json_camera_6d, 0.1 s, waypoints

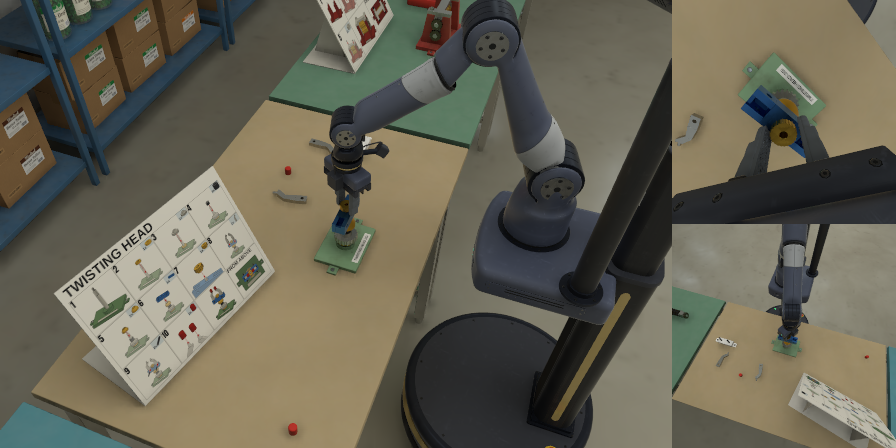R 26 -45 1425, 1 69 72, 63 56 -54, 35. Base. Camera 1152, 0 -69 -73
{"arm": {"position": [0.026, -0.045, 1.425], "rotation": [0.778, -0.459, 0.429, 0.628, 0.558, -0.543], "gripper": 0.035}, "base": [0.000, 0.000, 0.000]}

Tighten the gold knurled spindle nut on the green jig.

{"arm": {"position": [0.026, -0.045, 1.424], "rotation": [0.164, -0.714, 0.681, 0.986, 0.112, -0.121], "gripper": 0.035}, "base": [0.000, 0.001, 0.000]}
